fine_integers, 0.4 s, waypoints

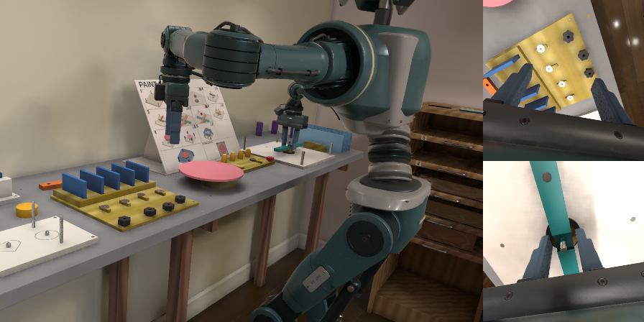R 415 -351 41, 0 0 -100, 100 1 0, 33. L 342 383 175, 0 0 -100, -77 64 0, 81. Base. Camera -336 1119 389, 53 -81 -25, -82 -57 10
41478,-35109,4078,-22135,-22256,-70,3312,34227,38273,17536,13321,-28428,47,8051,0,0,0

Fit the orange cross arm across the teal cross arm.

39184,-35598,11680,-22142,-22244,-77,3312,46373,39253,15901,17141,-26405,37,3451,-13,-3,1
